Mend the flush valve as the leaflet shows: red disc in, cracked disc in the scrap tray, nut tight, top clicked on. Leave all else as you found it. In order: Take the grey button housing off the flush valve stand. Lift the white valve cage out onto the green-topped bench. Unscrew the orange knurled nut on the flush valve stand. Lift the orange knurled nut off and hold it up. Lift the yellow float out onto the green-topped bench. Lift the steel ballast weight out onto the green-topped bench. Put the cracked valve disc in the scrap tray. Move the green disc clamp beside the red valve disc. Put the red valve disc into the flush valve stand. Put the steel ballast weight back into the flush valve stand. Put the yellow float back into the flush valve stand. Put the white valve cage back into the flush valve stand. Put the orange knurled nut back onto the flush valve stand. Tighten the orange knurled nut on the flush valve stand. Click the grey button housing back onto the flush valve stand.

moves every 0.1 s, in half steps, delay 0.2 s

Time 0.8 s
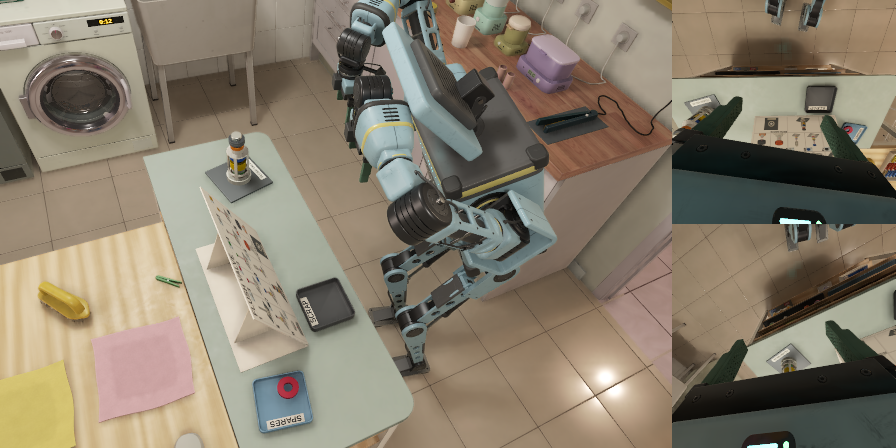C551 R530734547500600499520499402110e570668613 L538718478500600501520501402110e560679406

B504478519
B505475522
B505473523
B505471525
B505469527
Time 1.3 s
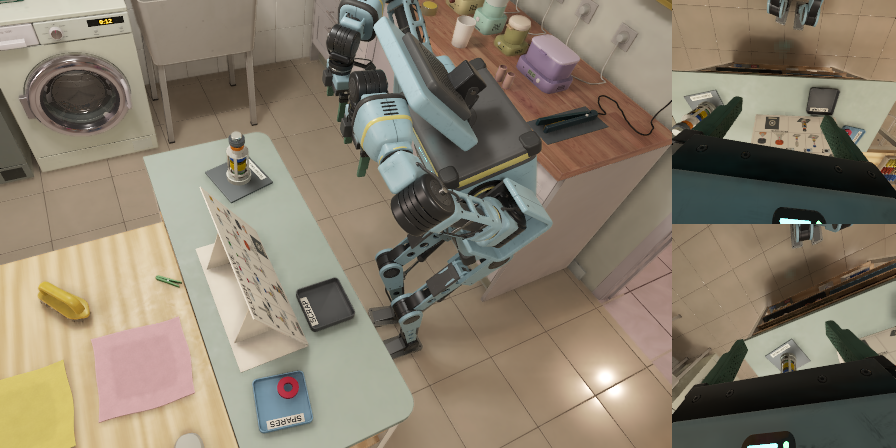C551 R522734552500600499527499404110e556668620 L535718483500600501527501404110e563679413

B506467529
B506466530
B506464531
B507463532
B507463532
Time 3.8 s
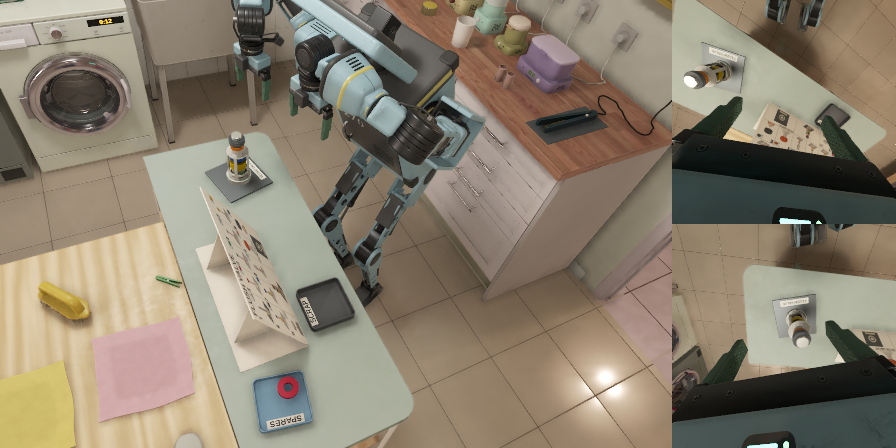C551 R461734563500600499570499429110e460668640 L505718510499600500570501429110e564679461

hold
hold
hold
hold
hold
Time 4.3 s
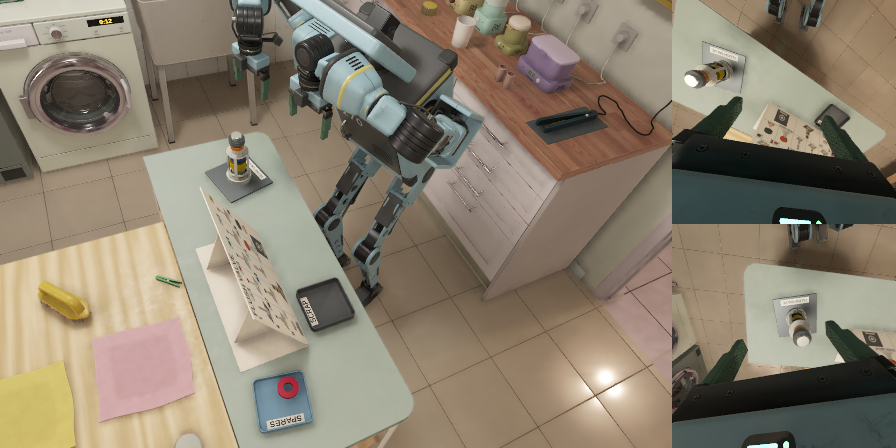C551 R461734563500600499570499429110e460668640 L505718510499600500570501429110e564679461

hold
R498504494500512500460 L494514502500488500482
R496510491501522502460 L486530505499476498500
R493514488503530500460e499490481 L480542507500468497500
R492514486500536500470e487502482 L476550511503464498500
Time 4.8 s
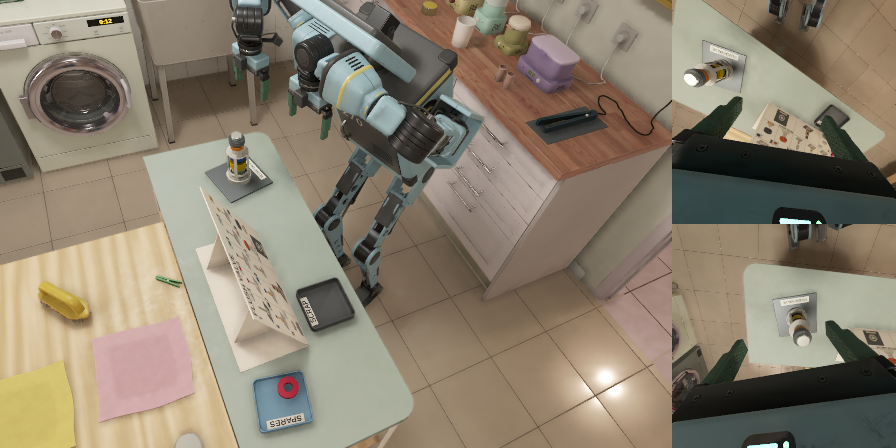C551 R460735563500600499566499425103e461667638 L504720510499600500575501434101e562679461

R493514483500536500500e490502483 L474554512505462496500
R491514484500536500500e490504483 L475554513508462497500
R494514485500536500500e485508483 L475554513510462497500
R494512485498536501500e488502484 L475552513510464497500
R494514485498536501500e485506483 L473554515513464498500
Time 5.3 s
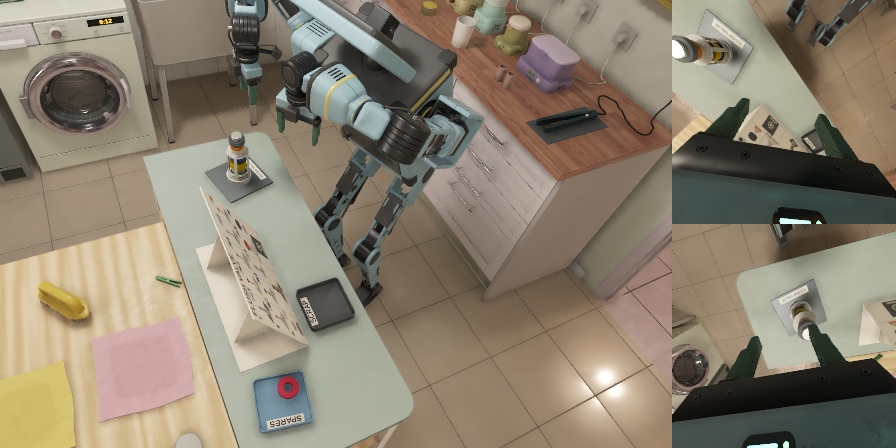C551 R458739559500600501541500409066e458667634 L498733513502600504592500460092e557683462

R491516484500536500500e487506482 L473552515518466497500
R491516484500538500500e490506483 L473554515520466497500
R494514485500538500500e487510485 L473552515520468500500
R495514484500536500500e488506484 L472552516521468502500
R494514485500536500500e488506484 L470552517524468502500
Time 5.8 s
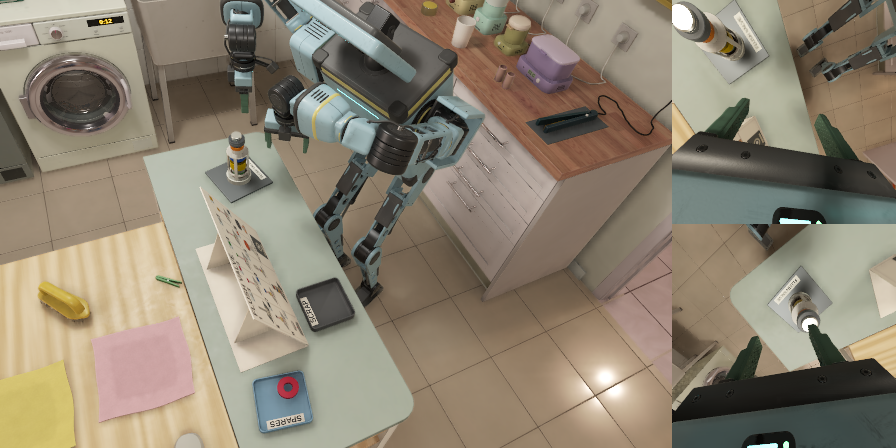C551 R456743554500600500503500400066e454669628 L490749518501598522600500496092e552693460

R494514485498536501500e487510485 L472552516525470504500
R493514483498536501500e491506484 L472552516525472507500
R492514486500536500500e488510484 L470552517526474508500
R492514486500536500500e487510485 L470552517527474510500
R493514483500536500500e488508484 L469550515527474510500
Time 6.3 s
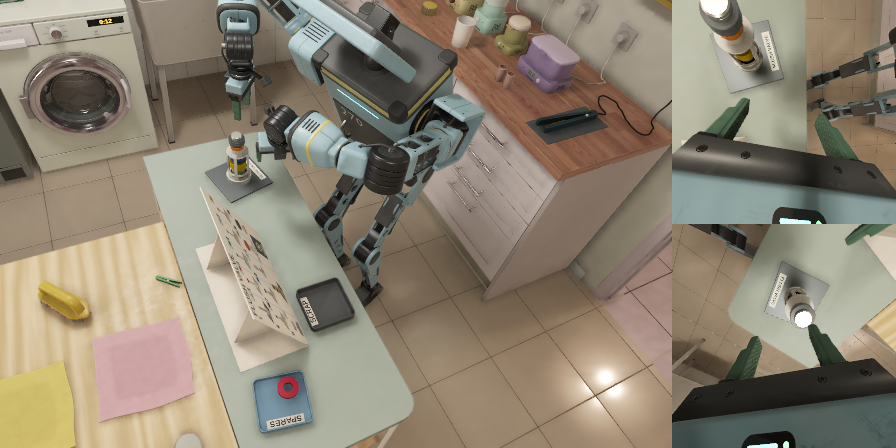C551 R454747550500600500468500405066e451671623 L482763522489590542597500525092e552707455

R494514485500538500500e487512485 L469550515528474511500
R494516485500538500500e490510483 L469550515528476514500
R494514485500536500500 L468548514526476515500
R494514485500536500500 L468548514526478515500
R494512485498536501500e495502484 L468546514527478517500
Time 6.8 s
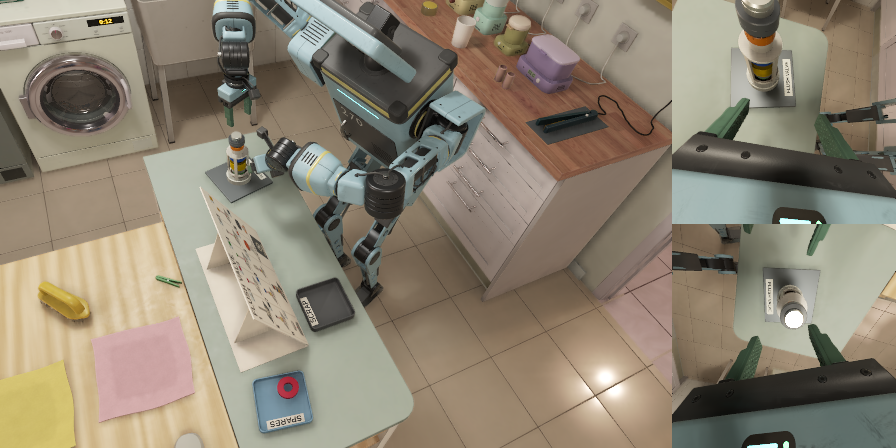C551 R452751546500600500437500423066e448673618 L473777527468574559588500548092e554723451

R493512488498534501500e487514489 L468548514527478520500
R493510490500532500500e491510492 L469546513525478521500
R495506494500520500500 L474536509523480521500
R500502497500508500500 L482524506520482520500
R502500499 L488512504515488514500
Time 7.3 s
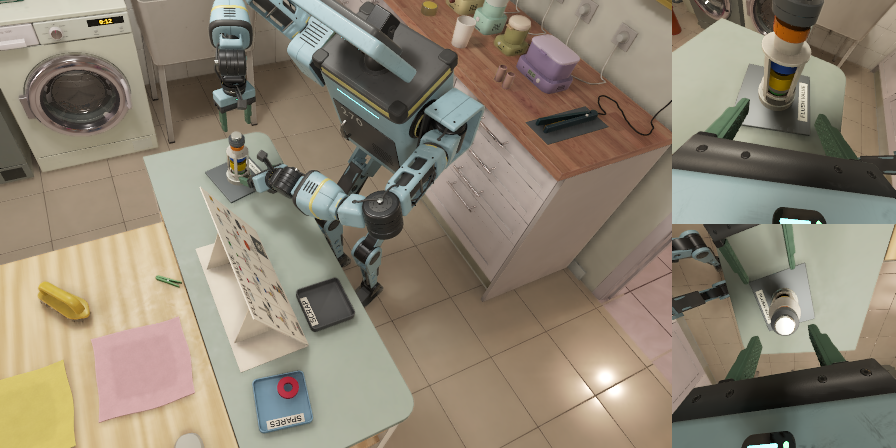C551 R450754542500600500416500446066e447674615 L464790530444550566576500565092e557742452

L494506502
R500500500500500500500
hold
L500500500501500502500
hold
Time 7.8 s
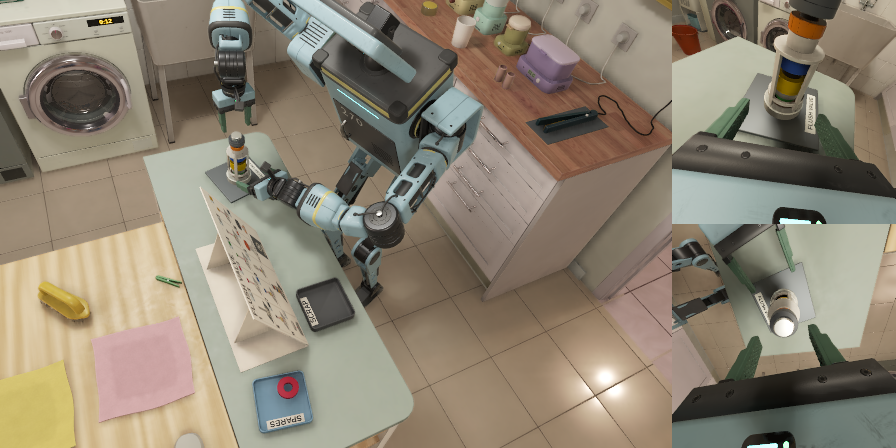C551 R450754542500600500415500448066e447674615 L462792530436539566571500570092e558748452

L500500500500500500500
hold
hold
hold
R498516501 L493504510
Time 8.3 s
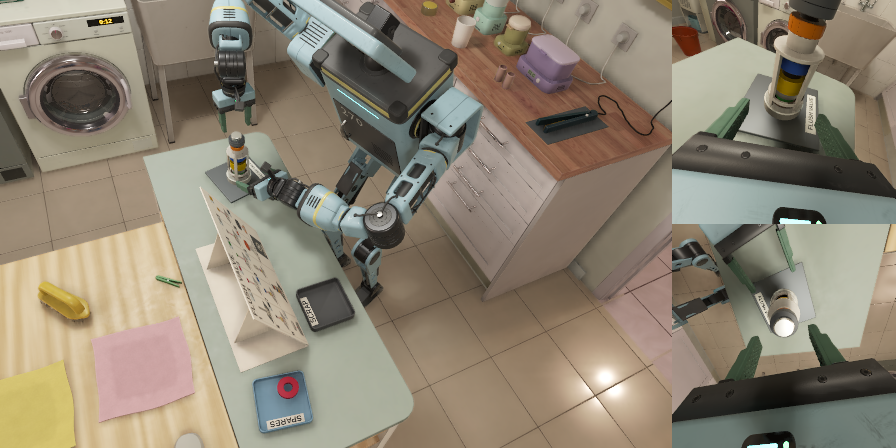C551 R451754542500600500415500448066e447674615 L462792530435539566571500570092e559749452

R498536501 L481510521
R498552504 L466516535
R498560504 L457520546
R498550501 L457518546
R500532500500500500474 L466516538
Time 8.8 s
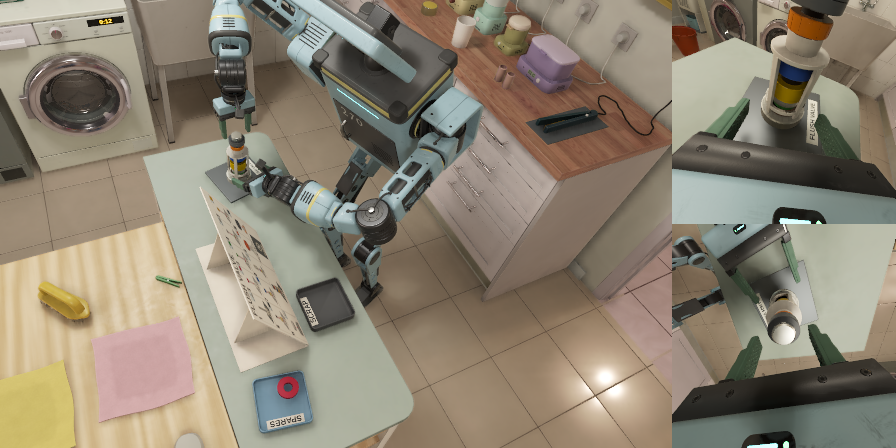C551 R450763543500600500415500448066e445676613 L457795536436539566571500570092e554750456

R500514500 L476512525
R500504500 L486508515
L492502506
hold
hold
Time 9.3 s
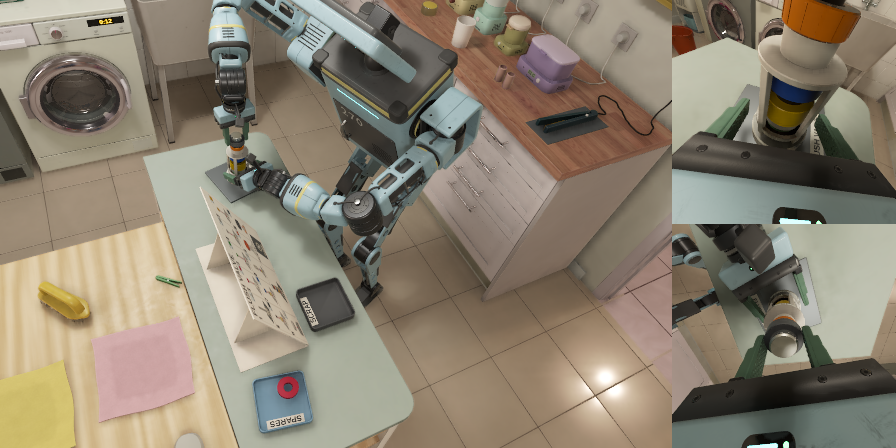C551 R450769543500600501415501448049e444678610 L449798544436539566571500570092e545754466

L500500500498500501470
hold
L500500500500500500500
hold
hold
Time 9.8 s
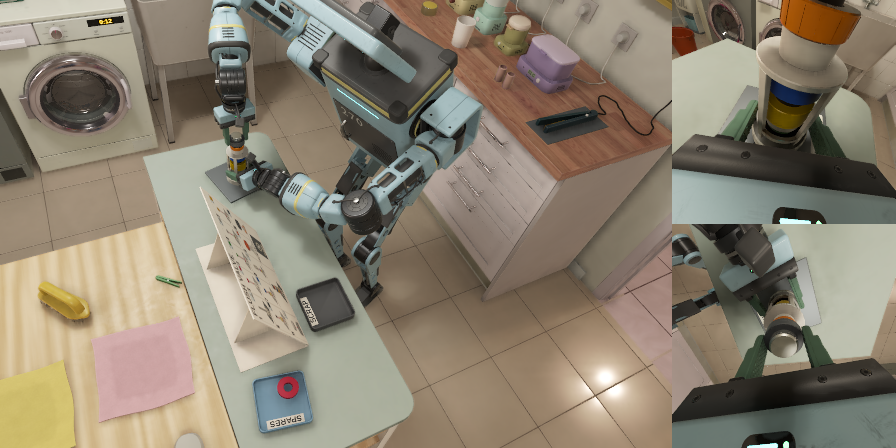C551 R450769543500600501415501448049e444678610 L449798545435539566571501570068e545753466

hold
R500496500
R500490500 L502500499502500499490
R500484500
R500478500
R500468500
R502460499
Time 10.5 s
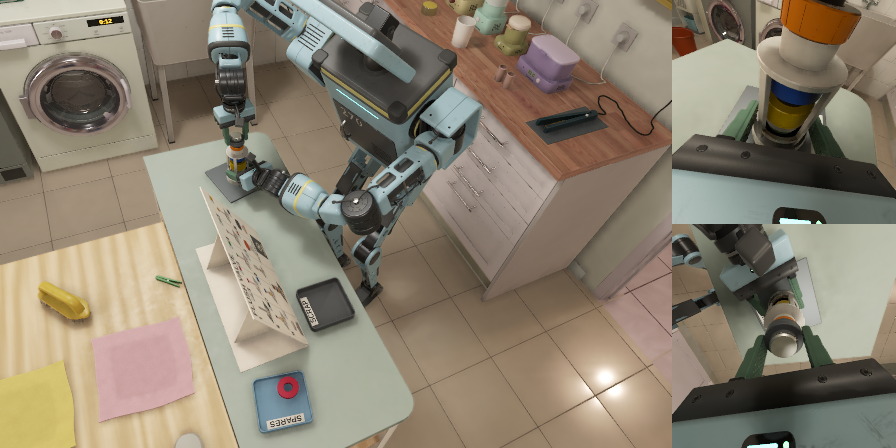C551 R450769543500600500414501448049e444678611 L449798545435539566572501570068e545753466

R502456496
R502454496
R501484502
hold
hold
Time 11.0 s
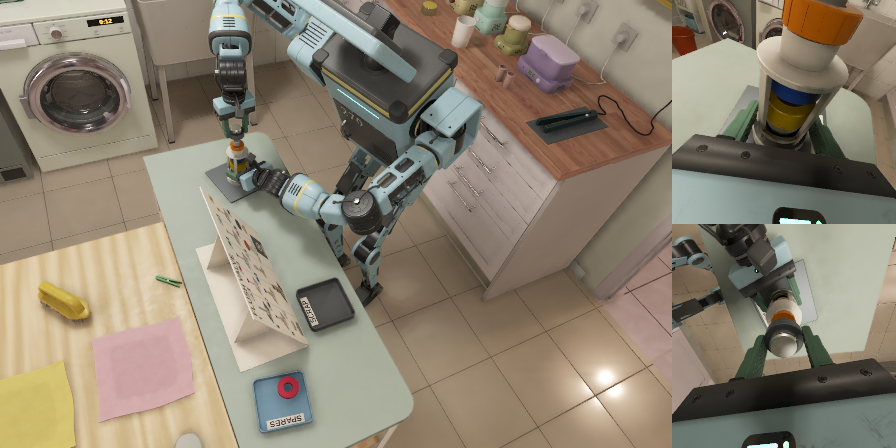C551 R450761543500600500415500448049e446675613 L449798544435539566571500570068e545753466

hold
R484498499
R463498497
R435502496
R414508494
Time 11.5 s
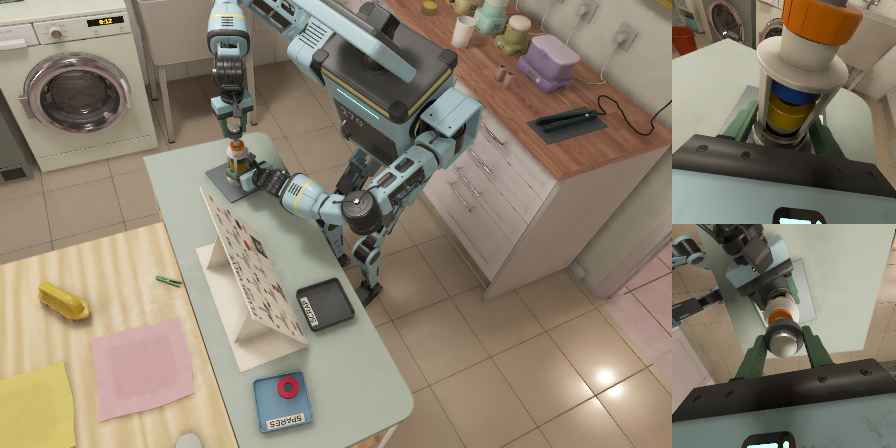C551 R446761543500600500415500448049e445677613 L449798544435539566571500570068e545753466

R404520494
R404534494498500501500
R409550495
R415560496
R419566495
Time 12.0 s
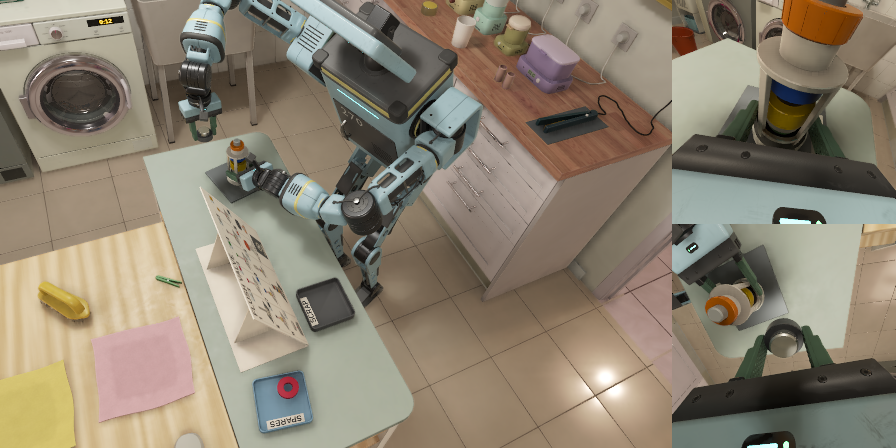C551 R421768542500600500414500448049e440685611 L449798544435539566571500570068e545753466

R422570493
R431578494e477562469
R441586494e476576478
R456594495e481574477 Le497494500
R472596496
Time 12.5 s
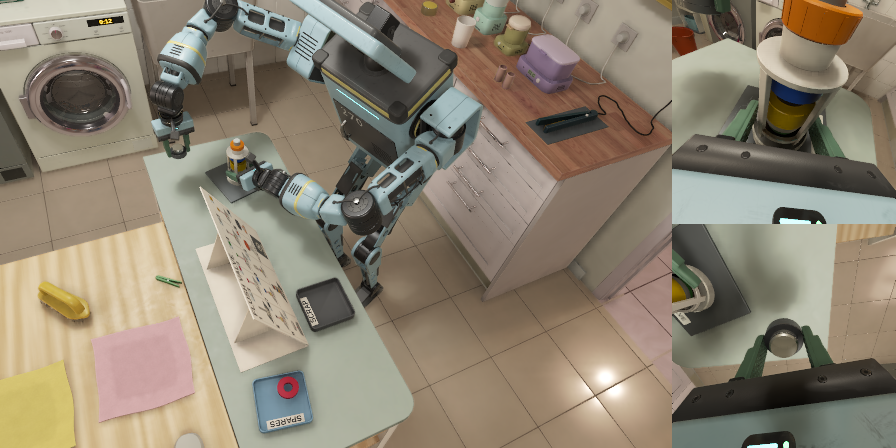C551 R401789541500600501414501448049e433702602 L449798544435539566571500570068e545753466

R488586497
R496564498
R500542500
R502526499
R502512499499500498500
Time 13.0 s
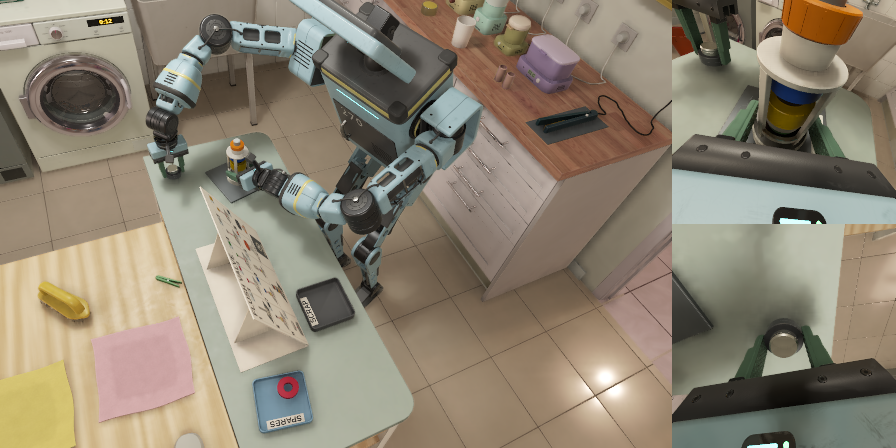C551 R397809541500600501415500448049e431714597 L449798544435539566571500570068e544752466

hold
hold
R500500500
hold
hold
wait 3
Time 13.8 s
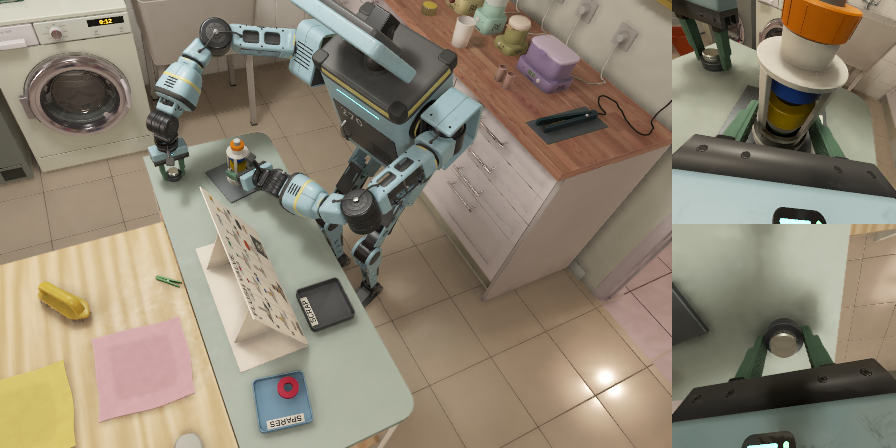C551 R397810541500600500415500448049e431715596 L449798544435539566571500570068e544752466

hold
hold
R500500500500500500512
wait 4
R500492500
R500480500
R500456500500502500500
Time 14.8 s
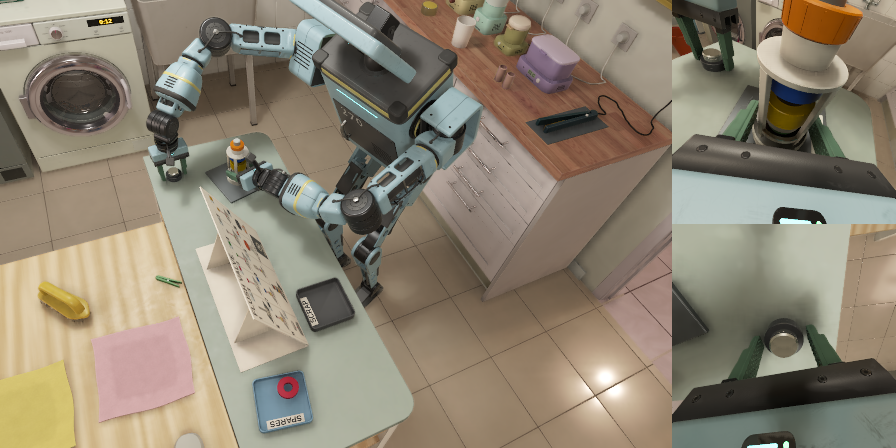C551 R397810541500600500415500448061e431715597 L449798544435539566571500570068e545752466

R503430500
R513414501500502500500
R525410504500504500500
R541414505501504502500
R555422504501504502500
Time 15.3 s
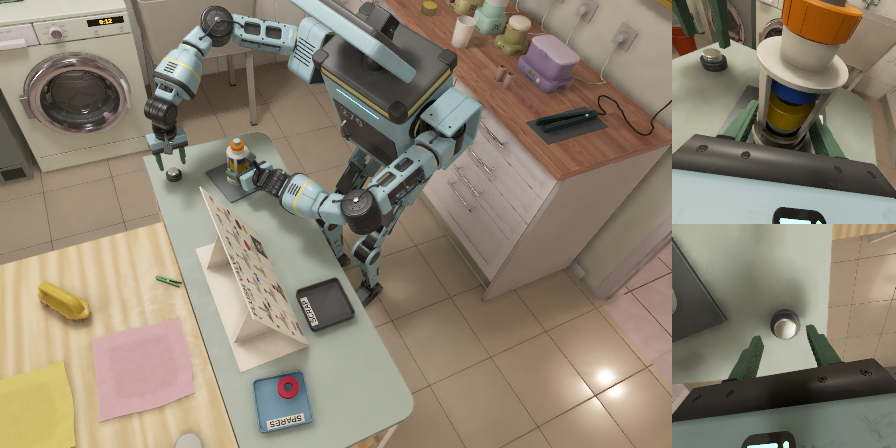C551 R399793541500600500414500450061e433703603 L449798544435539566571500570068e545752466

R565428504502504499500
R574436505502504499500
R578442505502504499500
R581446505500504500500
R586454506499504498500
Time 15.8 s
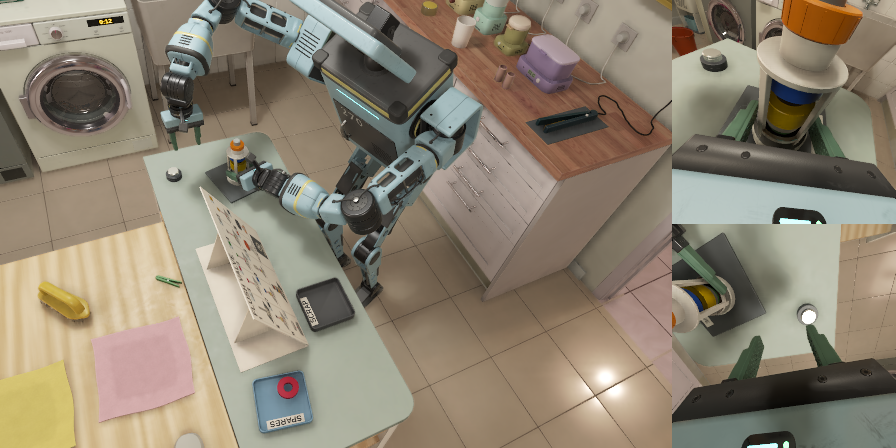C551 R416773541499600500412499453061e438690611 L449798544435539566571500570068e545752466

R589462506500504497500
R589474506502504499500e514476509
R591484505502504499500
R572492504500504500500
R547498503
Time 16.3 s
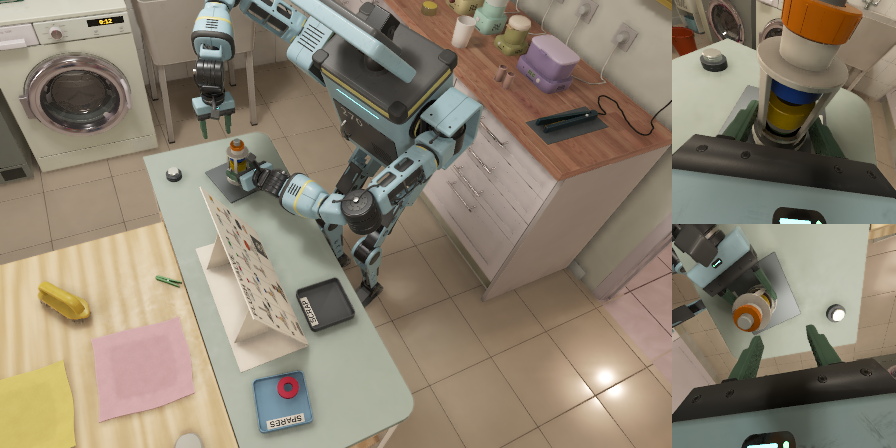C551 R441762543499600500410500457061e442681615 L449798544435539566571500570068e545752466

R524500502
R510500500
hold
R502500499
hold
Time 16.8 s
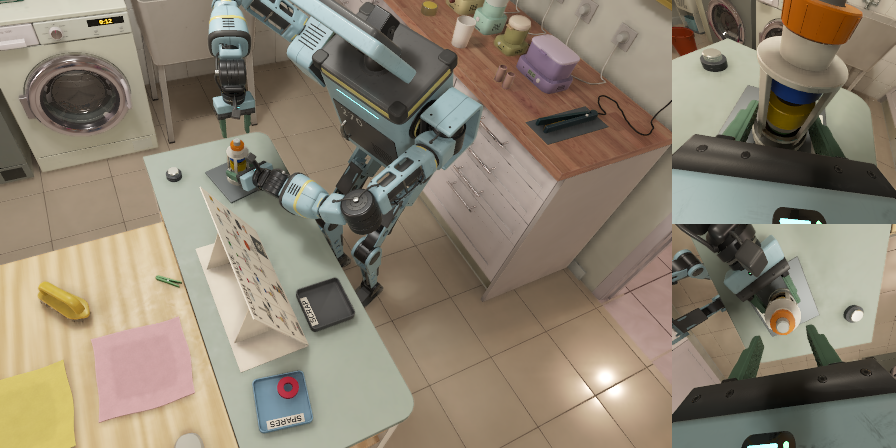C551 R450762543499600500409499458061e444679614 L449798544435539566571500570068e544752466

hold
hold
R500514500
R500530500
R500544500
R500550497
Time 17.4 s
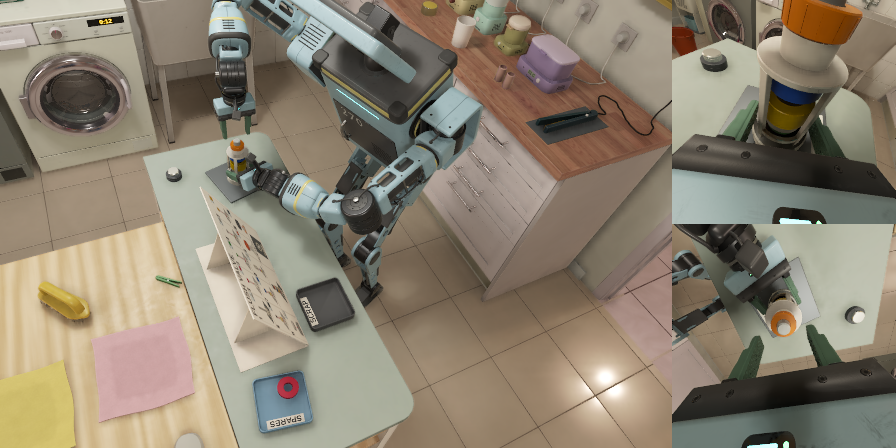C551 R450765543499600500409500458061e443680613 L449798544435539566571500570068e545752466

R500542497
R500530500499500498474
R501516502
R500504500500500500500
hold
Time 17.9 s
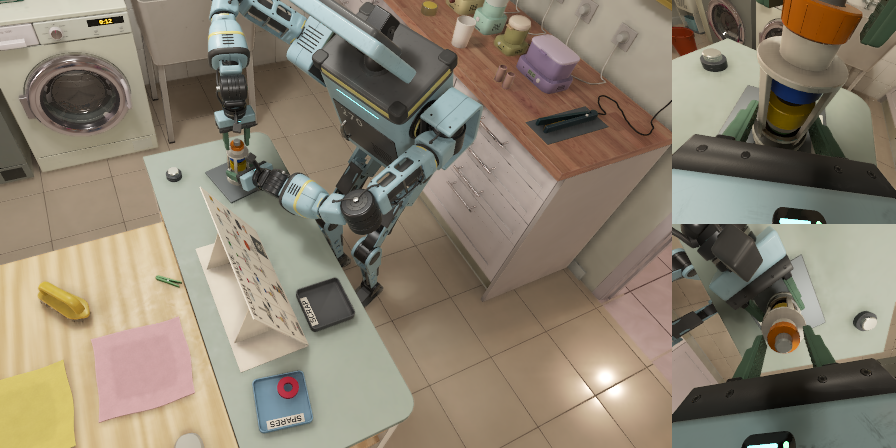C551 R450775543500600500409500458041e441683610 L449798544435539566571500570068e545752466

R499500498500492500500
R499500498500452500492
R499500498500410500500e489520508
R499500498500392500500
R499500498500388500500
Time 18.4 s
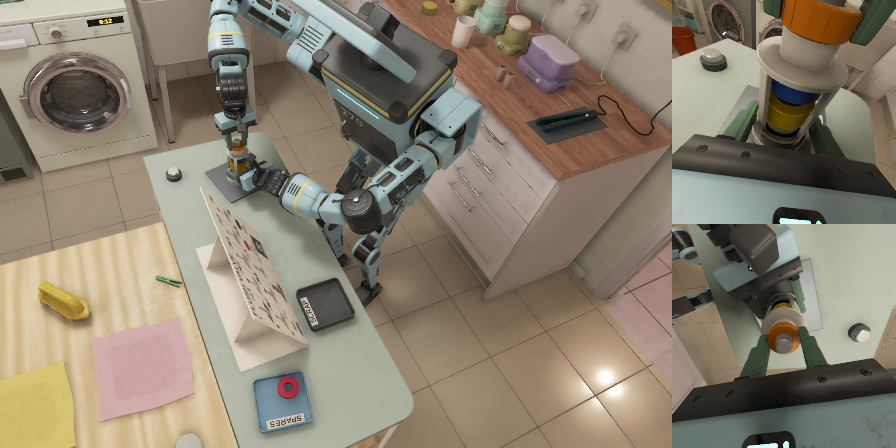C551 R450775543500600500430500429040e440685611 L449798544435539566571500570068e544752466

R499500498500388500500
R499498498500388500500e489524508
R499498498500388500500
R500498497500386500500
R500498497499386498500
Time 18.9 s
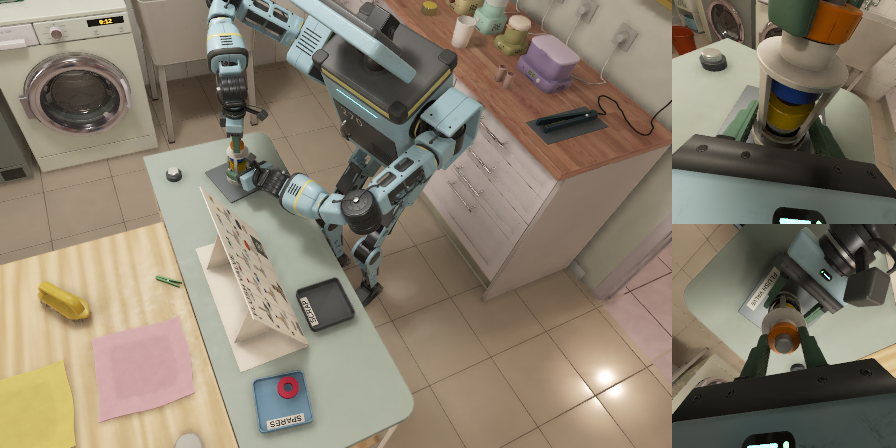C551 R450774543500600500517500402040e438689612 L449798544435539566571500570068e545752466

R499498498499388498500
R500498500499388498500e494520505
R500498500499388498500
R500498500499388498500
R500498500499388498500
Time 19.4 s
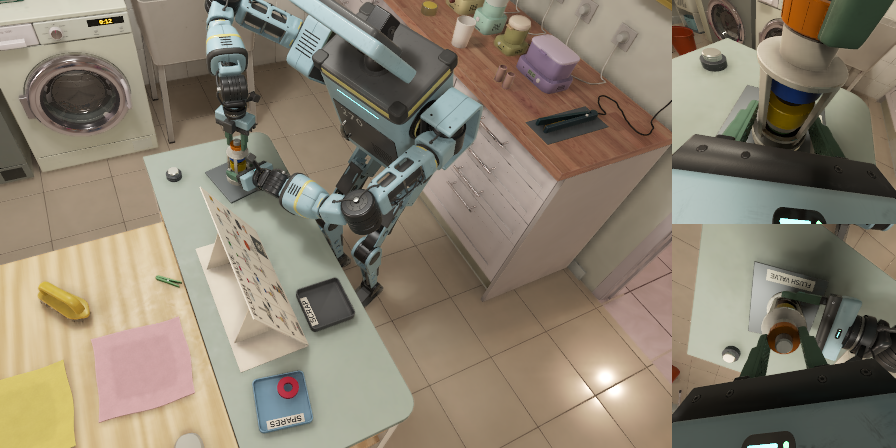C551 R450774543500600500598500479040e436694614 L449798544435539566571500570068e545752465

R500498500502388499500e494516502
R500498500502388499500
R500498500502388499500
R500498500502388499500
R500498500502388499500e496514501
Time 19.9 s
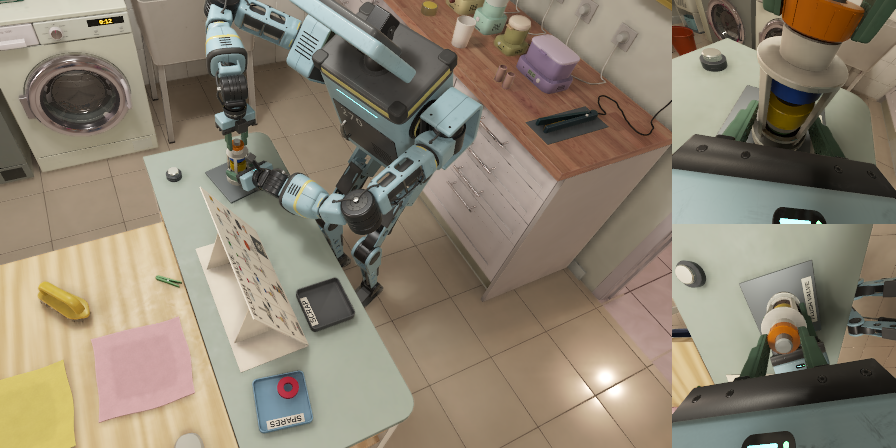C551 R450774543500600500566501575040e434698615 L449798544435539566571500570068e545752466

R500498500502388499500
R500498500502386499500
R500498497502386499500
R500498497500388500500e497510500
R500498500500388500500
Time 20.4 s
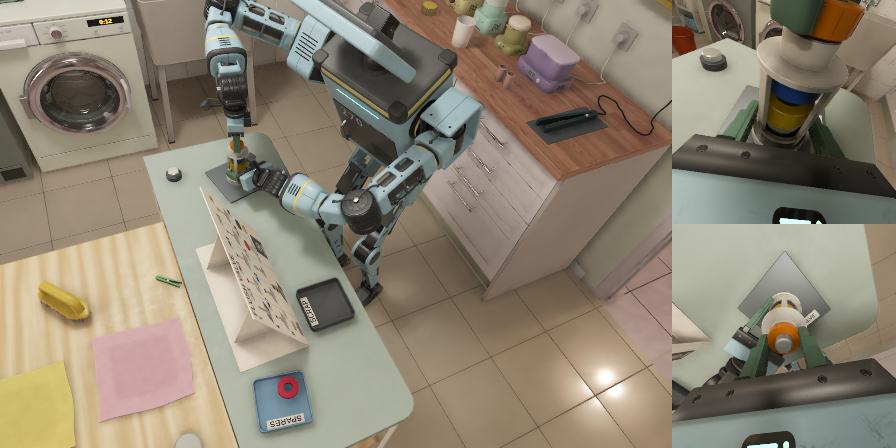C551 R450774543500600500466500594040e434700615 L449798544435539566571500570068e545752466

R500498500500386500500
R500498500500386500500e497512500
R500498500500388500500
R500498500500396500500
R502498499500436500500
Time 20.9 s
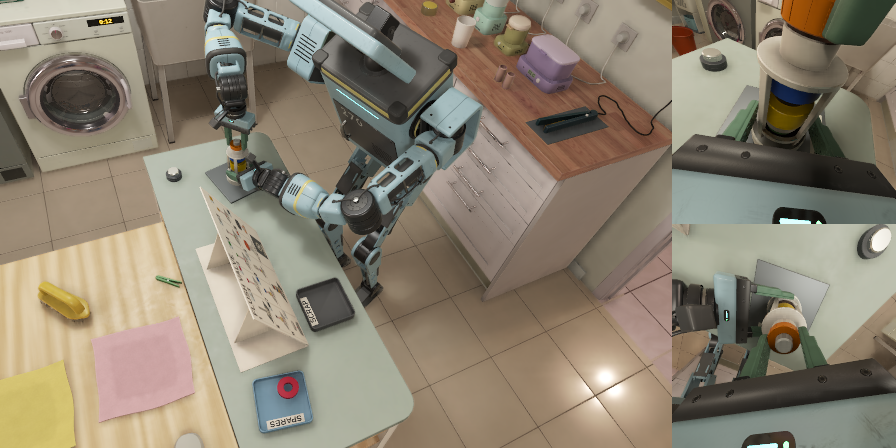C551 R450774543500600500401500515040e433703616 L449798544435539566571500570068e545752465

R502498499500478500500
R502498499500496500500
hold
R500498500500500500510
hold
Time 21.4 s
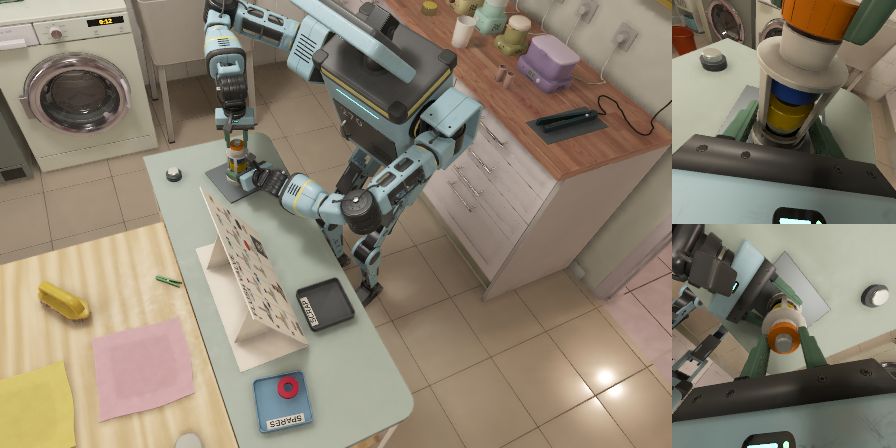C551 R450774543500600500401500486040e433703616 L449798544435539566571500570068e545752466

hold
hold
R500502500500508500500
R500502500500548500500e500500497
R500500500500590500500
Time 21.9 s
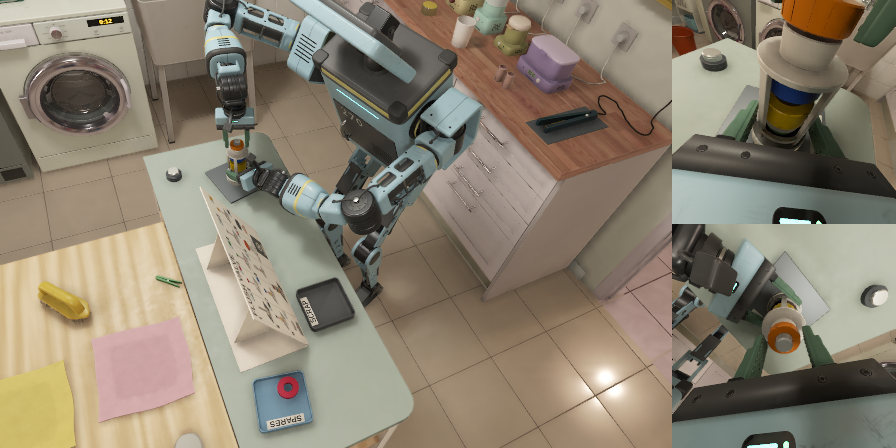C551 R450774543500600500401500488050e433703616 L449798544435539566571500570068e545752465

R500500500500608500500e502494499
R500500500500612500500
R500500500500612500500e502494499
R500500500500612500500
R500500500502612499500
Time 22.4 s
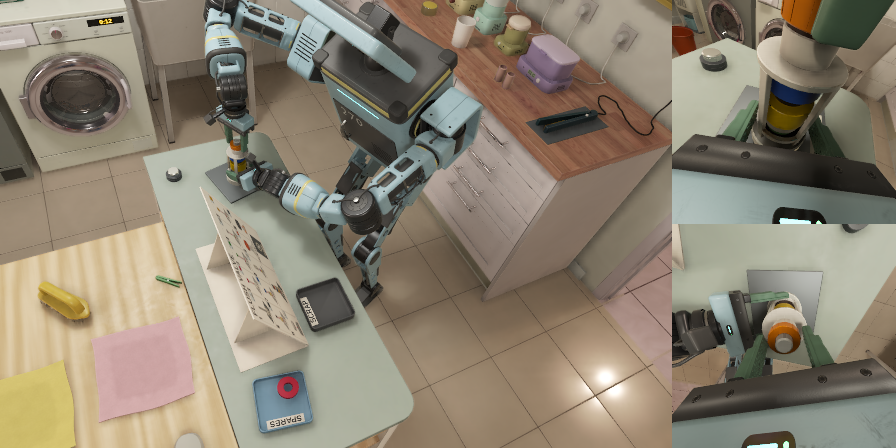C551 R450774543500600500434500575050e433701615 L449798544435539566571500570068e545752466

R500500500502612499500e502494496
R500500500501612502500
R500500500501612502500
R500498500500612500500e503490498
R500500500500614500500
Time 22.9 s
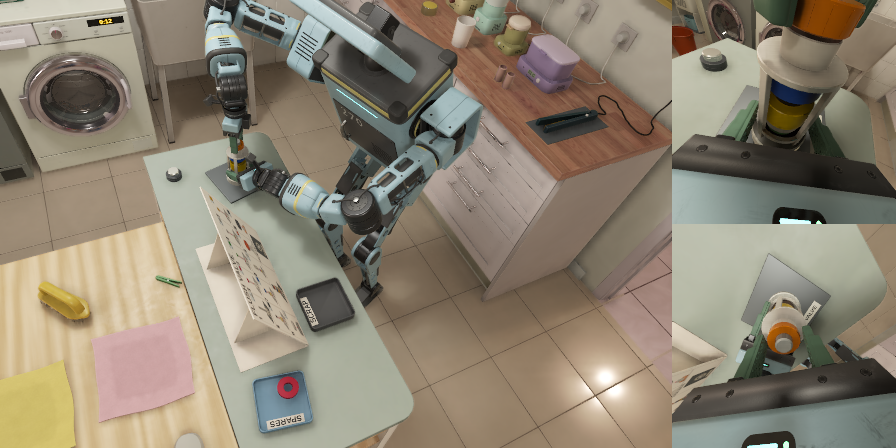C551 R450774543500600500534500594050e434698614 L449798544435539566571500570068e545752466

R500500500500614500500
R500500500500612500500e503492498
R500500500500612500500
R500500500500612500500
R500500500500612500500e505488496
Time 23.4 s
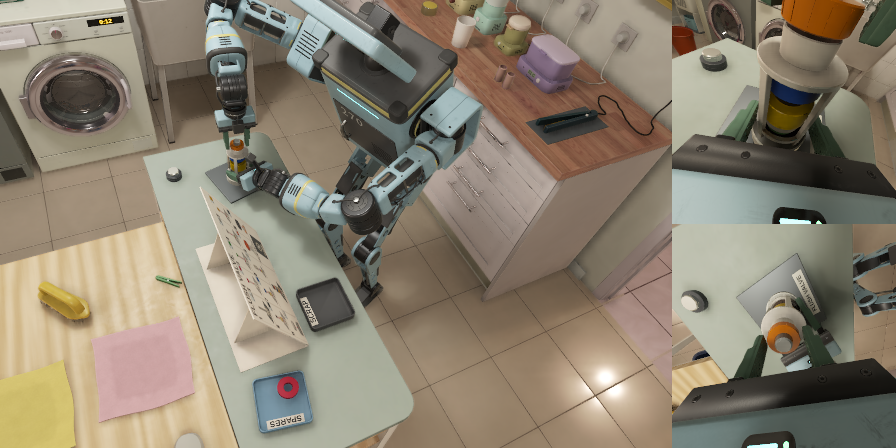C551 R450774543500600500599500515050e435696614 L449798544435539566571500570068e545752466

R500500500500612500500
R498500501500612500500
R500500500500612500500e505488496
R500500500500612500500
R500500500500612500500
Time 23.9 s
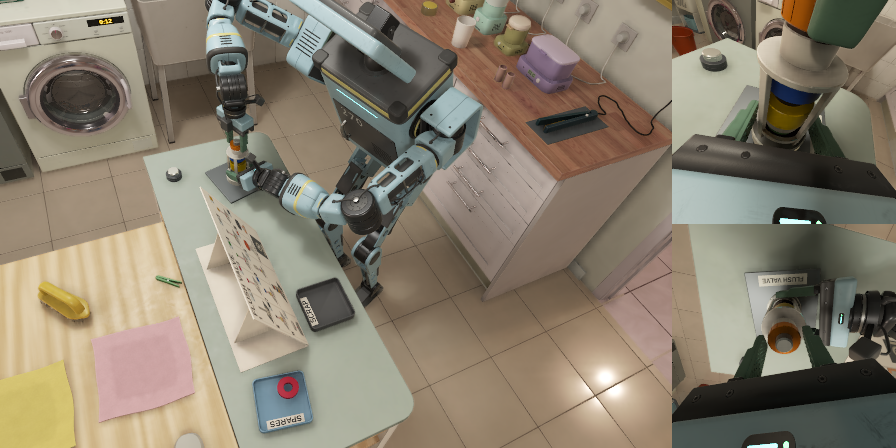C551 R450774543500600500561500421050e437692613 L450798544435539566571500570068e545752466

R500500500500612500500
R500500500500612500500e506486495
R500500500500612500500
R501500502500612500500
R500500500500612500500
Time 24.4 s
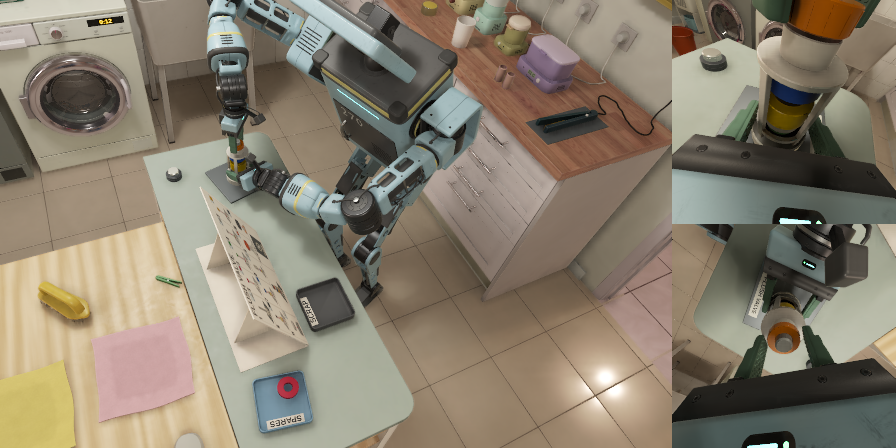C551 R450774543500600500460500409050e439687611 L449798544435539566571500570068e545752466

R500500500500604500485e508484491
R500500500500566500500
hold
hold
R500500500500492500500
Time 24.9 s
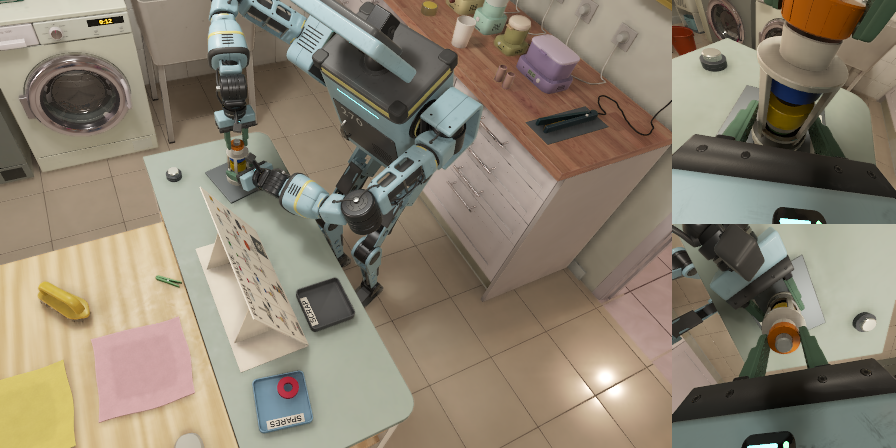C551 R450774543500600500409500458041e441683610 L449798544435539566571500570068e545753466

R500500500500452500500
R500500500500410500490
R500500500500392500500
R500500500500388500500
R500500500500388500500e489524508
